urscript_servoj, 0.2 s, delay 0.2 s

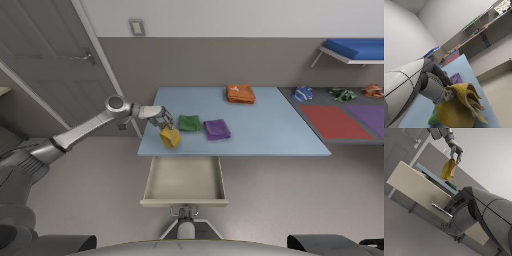R joints -7 16 -95 98 -81 -91 98, 221 35 685, 58 0 -81, 81 1 58, 28, tips 15 29 134, 25 73 135, 6 73 135, -11 74 131. L joints 36 55 -41 97 -63 49 118, 556 117 922, 7 -43 -90, -15 88 -44, 6, tips 16 -37 135, 27 -58 136, 6 -60 138, -11 -54 132. Torso joints 686. Base. Head 0 48. Camera 132 1 1383, 67 0 -74, 0 -100 0
servoj([-0.1263, 0.2822, -1.6500, 1.7113, -1.4101, -1.5809, 1.7125]) # right
rq_move(187) # right
set_thumb([0.015, 0.029, 0.134]) # right
set_index([0.025, 0.073, 0.135]) # right
set_middle([0.006, 0.073, 0.135]) # right
set_ring([-0.011, 0.074, 0.131]) # right
servoj([0.6359, 0.9639, -0.7141, 1.6999, -1.1073, 0.8525, 2.0649]) # left
rq_move(241) # left
set_thumb([0.016, -0.037, 0.135]) # left
set_index([0.027, -0.058, 0.136]) # left
set_middle([0.006, -0.060, 0.138]) # left
set_ring([-0.011, -0.054, 0.132]) # left
set_torso([0.686])
set_base([0.000, 0.000, 0.0000])
set_head([-0.0012, 0.8371])

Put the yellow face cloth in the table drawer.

servoj([-0.1437, 0.2835, -1.6543, 1.7672, -1.4395, -1.6037, 1.6665]) # right
rq_move(188) # right
servoj([0.6357, 0.9637, -0.7137, 1.6999, -1.1068, 0.8530, 2.0639]) # left
rq_move(254) # left
set_thumb([0.019, -0.061, 0.127]) # left
set_index([0.023, -0.045, 0.131]) # left
set_middle([0.006, -0.049, 0.132]) # left
set_ring([-0.011, -0.052, 0.131]) # left
set_base([0.000, 0.000, -0.0001])
